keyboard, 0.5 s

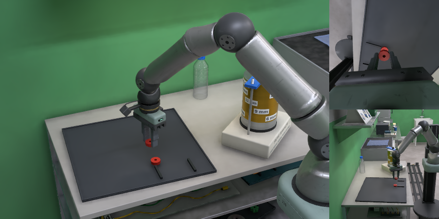R -62 918 1341, -1 100 1, -64 -1 77, 32. Camera 1761, -1 51 86, 100 2 0

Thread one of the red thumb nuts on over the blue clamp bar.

> d89 r73 w28 q8 x4
